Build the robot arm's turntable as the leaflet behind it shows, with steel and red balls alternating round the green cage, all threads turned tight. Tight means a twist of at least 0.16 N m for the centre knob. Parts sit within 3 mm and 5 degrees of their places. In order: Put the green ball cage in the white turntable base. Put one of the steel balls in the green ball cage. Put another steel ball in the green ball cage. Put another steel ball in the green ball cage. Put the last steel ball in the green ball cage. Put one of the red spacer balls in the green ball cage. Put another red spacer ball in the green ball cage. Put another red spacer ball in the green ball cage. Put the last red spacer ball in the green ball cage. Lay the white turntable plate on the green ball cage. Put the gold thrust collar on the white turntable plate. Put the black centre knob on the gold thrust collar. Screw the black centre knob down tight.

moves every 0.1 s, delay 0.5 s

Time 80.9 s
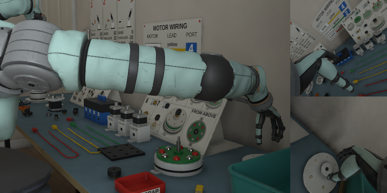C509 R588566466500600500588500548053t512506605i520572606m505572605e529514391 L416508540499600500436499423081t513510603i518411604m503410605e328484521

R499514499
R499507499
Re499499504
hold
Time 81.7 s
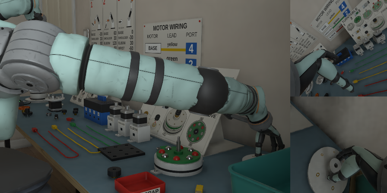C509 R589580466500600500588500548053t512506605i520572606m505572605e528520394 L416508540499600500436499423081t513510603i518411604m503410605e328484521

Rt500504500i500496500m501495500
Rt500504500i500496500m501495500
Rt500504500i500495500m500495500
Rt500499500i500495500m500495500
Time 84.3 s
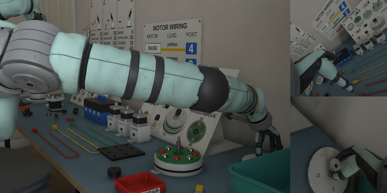C509 R589579466500600500588500548036t513513604i520561606m505562605e528520394 L416508540499600500436499423081t513510603i518411604m503410605e328484521

R463462501t502530492i498485496m500485494
R458468501t503531491m499484494
R454475500500499501500
R451481498500498501500
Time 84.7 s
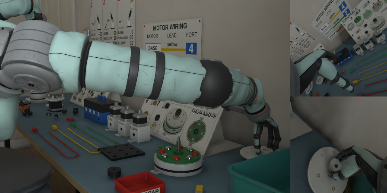C509 R586571466500600500588500548036t513513604i520561606m505562605e529517391 L416508540499600500436499423081t513510603i518411604m503410605e328484521

R449487496500496501500e500488490
R448492495500495501500e500490492
R448495493499496501500
R448497492499497501500
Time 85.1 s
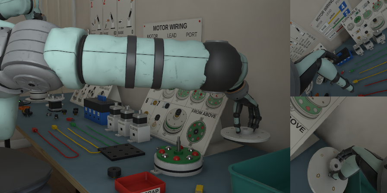C509 R570557467501600500588499548036t513513605i520561605m505561605e530508383 L416508540499600500436499423081t513510603i518411604m503410605e328484521

R450500491
R455503491
R467505493t501531491
R479506495
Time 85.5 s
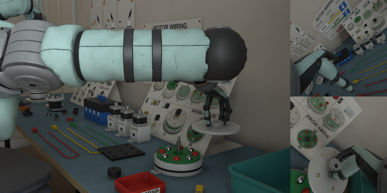C509 R545552465501600501584499553036t514513605i519561605m504561605e530503377 L416508540499600500436499423081t513510603i518411604m503410605e328484521

R489504497
hold
R499499499500500501500
hold
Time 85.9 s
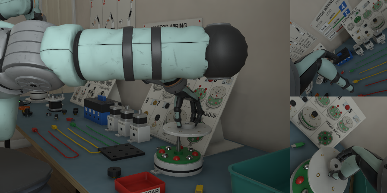C509 R528553462501600501584499555036t514513605i519561605m504561605e530502377 L416508540499600500436499423081t513510603i518411604m503410605e328484521

hold
hold
hold
hold
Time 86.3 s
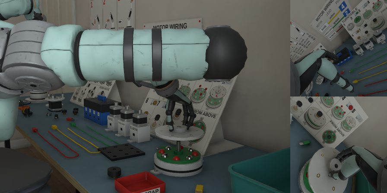C509 R524555461500600500584500555036t513513605i519561605m504561605e530503378 L416508540499600500436499423081t513510603i518411604m503410605e328484521

R500499499
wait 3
R499499499
R499501499
R499502498
R500503498
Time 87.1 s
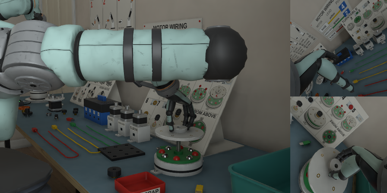C509 R524555461500600500584500555036t513513605i519561605m504561605e530503378 L416508540499600500436499423081t513510603i518411604m503410605e328484521

R500503499
R499503500
R499503500
R499504499
R499504499
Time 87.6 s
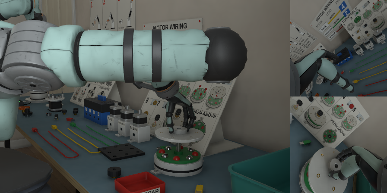C509 R524557461500600500584500555036t513513605i519561605m504561605e530503377 L416508540499600500436499423081t513510603i518411604m503410605e328484521

R499504499
R499504499
R500504499
R500504499
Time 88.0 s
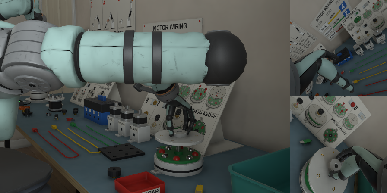C509 R524559461500600500584500555036t513513605i519561605m504561605e530505378 L416508540499600500436499423081t513510603i518411604m503410605e328484521

R500504499
R500504499
R500504499
R500504499
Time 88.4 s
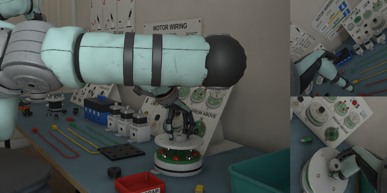C509 R524562461500600500584500555036t513513605i519561605m504561605e530507378 L416508540499600500436499423081t513510603i518411604m503410605e328484521

R500504499
R500504499
R500504499
R500503499
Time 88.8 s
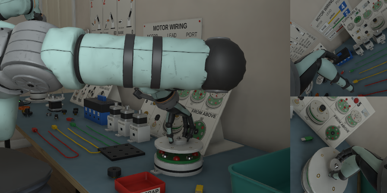C509 R524564461500600500584500555036t513513605i519561605m504561605e530508378 L416508540499600500436499423081t513510603i518411604m503410605e328484521

R500502499
hold
hold
hold
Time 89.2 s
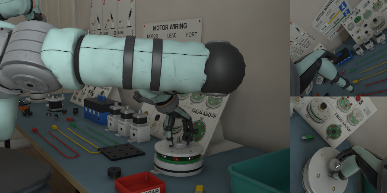C509 R524567461500600500584500555036t513513605i519561605m504561605e530509378 L415508540499600500436499423081t513510603i518411604m503410605e328484521

R500498499t500524495i499489498m500488496
R500497499t500508499i500496499m500496499
Rt500499500i500501500m500501500
Rt500499500 L499498499
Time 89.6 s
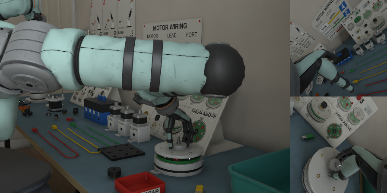C509 R524567461500600500584500555036t513513605i519561605m504561605e530510378 L415508540499600500436499423081t513510603i518411604m503410605e328484521

Rt500499500i500502500m500502500
Rt500499500i500503500m500502500
Rt500496500i500506500m500506500
Ri500507500m500507500
Rt500498500
Rm501503500
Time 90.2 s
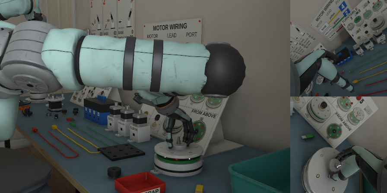C509 R524567461500600500584500555040t513510605i520562605m504563605e530510378 L416508540499600500436499423081t513510603i518411604m503410605e328484521

Rt500501500
hold
hold
R499488499t500501500
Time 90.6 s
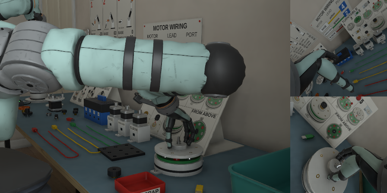C509 R524567461500600500584500555049t513507605i520569605m505569605e530510378 L415508540499600500436499423081t513510603i518411604m503410605e328484521

R499478499
R499475499
R500476499
R500484500
hold
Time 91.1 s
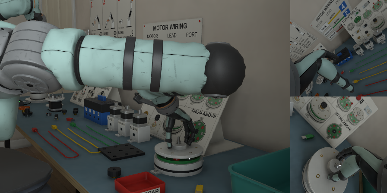C509 R524567461500600500584500555050t513507605i520570605m505571605e530510378 L415508540499600500436499423081t513510603i518411604m503410605e328484521

hold
R499499499
hold
Rt500498500i499503500m500496499
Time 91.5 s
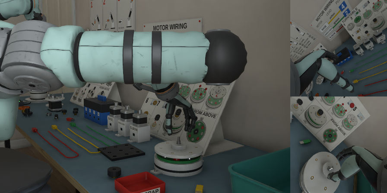C509 R524556461500600500584500555050t513508605i520570605m505571605e530504377 L415508540499600500436499423081t513510603i518411604m503410605e328484521

Rt500493501i497509501m499484491
Rt500486500i495515500m499469473
Rt500484499i495513499m500471466
Ri496509498m501483468
hold
Rt500498499
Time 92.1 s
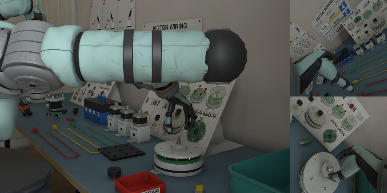C509 R524556461500600500584500555050t513508605i520571605m505570605e530504377 L415508540499600500436499423081t513510603i518411604m503410605e328484521

Rm500500497
hold
Rt500499500m500500499
R501499498t500506502i499498501
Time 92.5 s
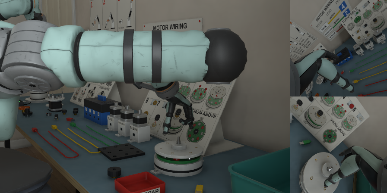C509 R524556461500600500584500555059t513491604i514588604m505537568e530504377 L415508540499600500436499423081t513510603i518411604m503410605e328484521

R511501494t500510499i499493501
R523505488500501500500t500515493i499489495
R533508483500502500500t500513489i500487490
R540510480500503500500t500510488i500489487
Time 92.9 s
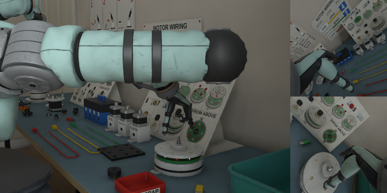C509 R524556461500600500584500555060t512490603i513588604m505537563e530504377 L415508540499600500436499423081t513510603i518411604m503410605e328484521

R543510479500503499500t501509492i501491491
R543510479500503499500t500504496i500497495e496496482
R542511479t500503498i500497498e497496488
R539511480501502500500t500502499i500499499
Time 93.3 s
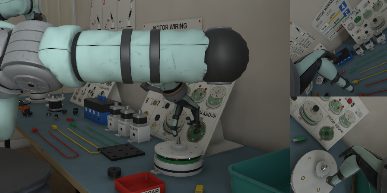C509 R533559457500600500585500553038t513505599i512575601m505537563e530504371 L415508540499600500436499423081t513510603i518411604m503410605e328484521

R529512485501502500500t501505499i501495499m500500499
R518512491t500501500i500499500
R508508495500501499500t500504499i500496499
R501502498t500499500i500500501
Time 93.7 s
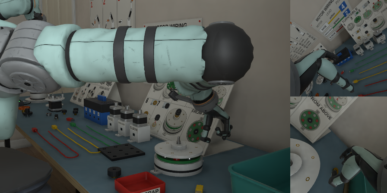C509 R550563449500600500586500550027t513512591i513568592m505537563e529503365 L416508540499600500436500423081t513510603i518411604m503410605e328484521

Rm500500501
hold
hold
hold
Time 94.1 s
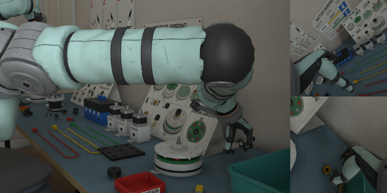C509 R562570444499600500587501549023t513515590i513565591m505537562e528503361 L416508540499600500436499423081t513510603i518411604m503410605e328484521

R499509499
R498519499
R499524499
R499525499
R499522499
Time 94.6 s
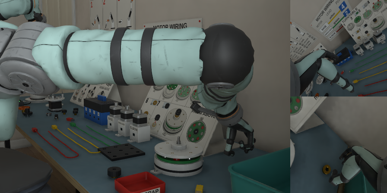C509 R562570443500600500588500548024t513514590i513564592m505537563e528503361 L416508540499600500436499423081t513510603i518411604m503410605e328484521

R499517499
R499509499
hold
hold
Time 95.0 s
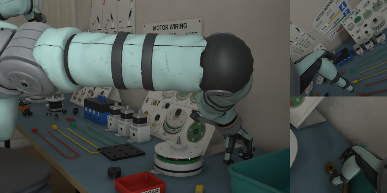C509 R562579443500600500588500548024t513514590i513564592m505537563e528509363 L416508540499600500436499423081t513510603i518411604m503410605e328484521

hold
Rt500502500i500497500
Rt501504500i501495500
hold
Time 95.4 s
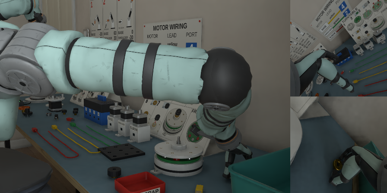C509 R562585443500600500588500548024t513514590i513564591m505537563e528512364 L416508540499600500436499423081t513510603i518411604m503410605e328484521

Rt500503500i500495500
Rt500502500i500495500
Ri500495500
Rt500503500i500499500
Rt500500499i500499500m500500499
Rt500503499i500496498m500500498
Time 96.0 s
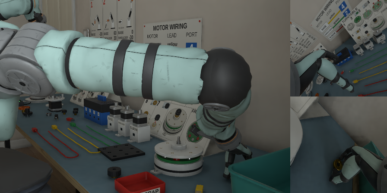C509 R562585443500600500588500548019t514517590i514561591m505537563e528512364 L416508540499600500436499423081t513510603i518411604m503410605e328484521

Rt500505498i501493497m500500497
hold
Rt501507499i501493498m500500497
hold
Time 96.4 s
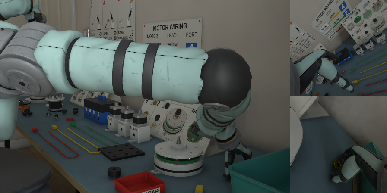C509 R561585443500600500588500548016t514519590i514558592m505537563e528512364 L416508540499600500436499423081t513510603i518411604m503410605e328484521

Rm500500497
hold
R499497499
R498485498m500500497
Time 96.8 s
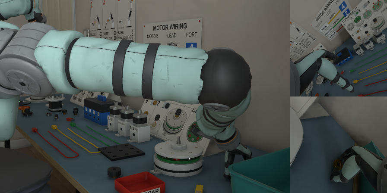C509 R561585443500600500588500548015t514520590i514557591m505537560e528512364 L416508540499600500436499423081t513510603i518411604m503410605e328484521

R495471497
R484465498500503500500
R471466500500504500500t500506497m500501498
R466466507
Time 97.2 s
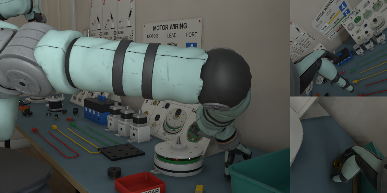C509 R561585443500600500588500548014t514520591i514557591m505537557e528512364 L416508540499600500436499423081t513510603i518411604m503410605e328484521

R465465514499498500500
R465465517499497500500
R465465519500497501500
R464468521500497501500e504492523
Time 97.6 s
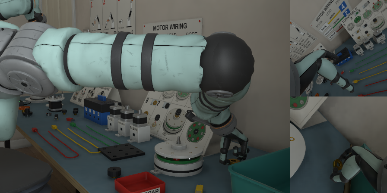C509 R555572443500600501589499545014t514520591i514557591m505537554e528505360 L416508540499600500436499423081t513510603i518411604m503410605e328484521

R463475521499497500500
R468495520500499500500
R476517518500502501500
R486522512
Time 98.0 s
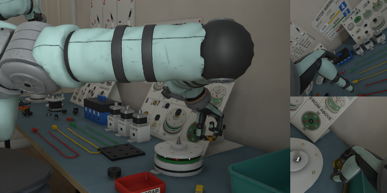C509 R540557450500600501588499548015t514520591i514557591m505538553e528501364 L416508540499600500436499423081t513510603i518411604m503410605e328484521

R493519506
R497510501
hold
hold
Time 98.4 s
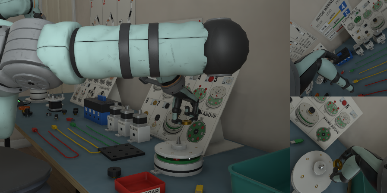C509 R527554458500600500587500550015t514520591i514557591m505538553e530500373 L415508540499600500436499423081t513510603i518411604m503410605e328483521

hold
hold
R499500500
R499502500
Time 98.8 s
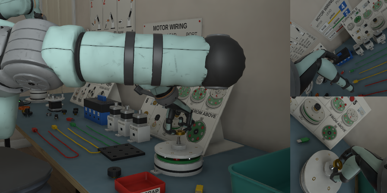C509 R525561461500600500587500548015t514520591i514557591m505538553e530506379 L416508540499600500436499423081t513510603i518411604m503410605e328484521

R500503499
R500503499
R499503499
R499504499
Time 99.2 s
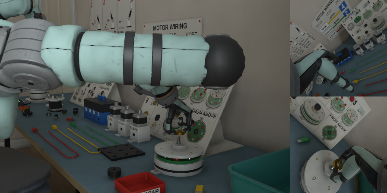C509 R525561461500600500587500548015t514520591i514557591m505538553e530506379 L415508541499600500436499423081t513510603i518411604m503410605e328484521

R500504499
R500504499
R499504499
R499504499
